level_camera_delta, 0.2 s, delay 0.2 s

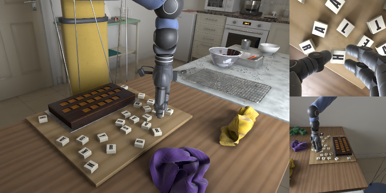R 75 405 683, 1 100 -1, 16 1 99, 24, tips 0 -23 177, 15 24 178, -15 23 178. Base. Camera 475, 2 46 89, 100 -4 0

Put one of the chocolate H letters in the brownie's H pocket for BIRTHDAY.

R376483541500448501485t500504499i500496499m500496499 B500500500
